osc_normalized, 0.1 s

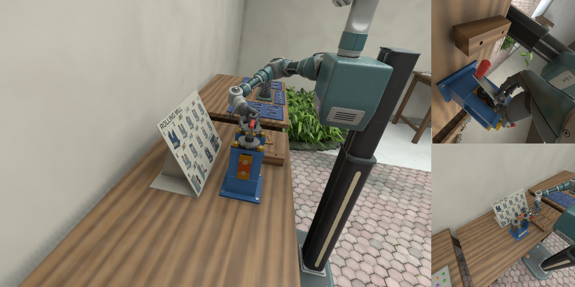R 345 -4 925, 6 98 -21, -97 1 -25, 17, tips 15 32 123, 23 64 125, 4 64 125, -10 43 56, -22 41 51. Base. Camera 306 909 1362, 15 -86 -49, -97 -22 8

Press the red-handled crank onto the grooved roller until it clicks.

[-0.031, 0.032, -0.068, 0.018, -0.019, 0.017, 0.95, 0.000, 0.000, 0.000, 0.000, 0.000, 0.000, 0.000, 0.000, 0.000, 0.000, 0.000, 0.000, 0.000, 0.000, 0.000, 0.000, 0.000, 0.000]
